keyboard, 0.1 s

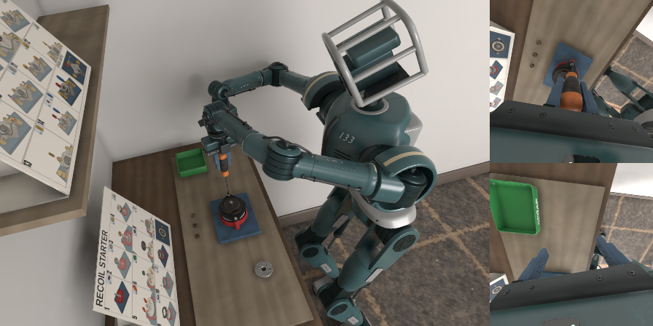R -163 869 1147, -1 100 0, 84 0 55, 92. L -152 799 893, -3 100 -1, 89 3 46, 29. Base. Camera 1030, -6 67 74, 100 10 0

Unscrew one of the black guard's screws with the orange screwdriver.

L> q13 x28
